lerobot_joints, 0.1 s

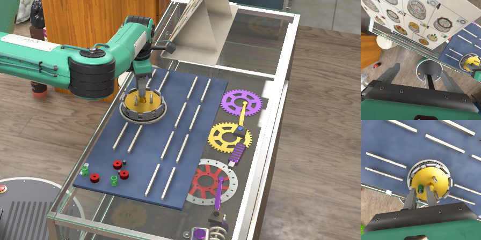R joints 94 27 -106 107 -91 75 -115, 524 -63 69, 0 0 -100, 26 -97 0, 26. L joints 115 53 -100 103 -73 97 -130, 560 290 304, 0 0 -100, 0 -100 0, 110. Torso joints 745. Base. Camera 625 -1501 1170, 1 76 -65, 100 0 2
{"right_j1.pos": 94.1, "right_j2.pos": 26.6, "right_j3.pos": -106.4, "right_j4.pos": 106.9, "right_j5.pos": -91.1, "right_j6.pos": 74.8, "right_j7.pos": -115.2, "right_grip.pos": 23, "left_j1.pos": 115.5, "left_j2.pos": 52.9, "left_j3.pos": -99.5, "left_j4.pos": 102.9, "left_j5.pos": -72.7, "left_j6.pos": 97.2, "left_j7.pos": -130.1, "left_grip.pos": 100, "t1.pos": 744.7, "forward.pos": 0.0, "left.pos": 0.0, "turn_left.pos": 0.0}

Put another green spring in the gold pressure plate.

{"right_j1.pos": 94.4, "right_j2.pos": 26.7, "right_j3.pos": -106.2, "right_j4.pos": 107.0, "right_j5.pos": -90.8, "right_j6.pos": 75.0, "right_j7.pos": -115.3, "right_grip.pos": 23, "left_j1.pos": 115.5, "left_j2.pos": 52.9, "left_j3.pos": -99.5, "left_j4.pos": 102.9, "left_j5.pos": -72.7, "left_j6.pos": 97.2, "left_j7.pos": -130.0, "left_grip.pos": 100, "t1.pos": 744.8, "forward.pos": 0.1, "left.pos": 0.2, "turn_left.pos": 0.0}
